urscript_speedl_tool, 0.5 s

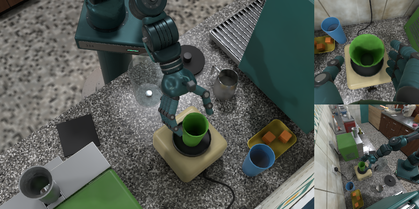R 108 919 389, 35 67 -66, -88 0 -48, 93, tips 0 -58 145, 35 53 147, 12 53 147, -12 53 147, -35 53 147. Camera 1134, 1 91 42, 100 -2 0

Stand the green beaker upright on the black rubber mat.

speedl(in_tool([-0.013, 0.000, 0.062, 0.00, 0.00, 0.00]), a=5)
rq_move(91)
set_thumb([0.000, 0.018, 0.001])
set_index([0.000, -0.010, 0.000])
set_middle([0.000, -0.010, 0.000])
set_ring([0.000, -0.010, 0.000])
set_little([0.000, -0.010, 0.000])
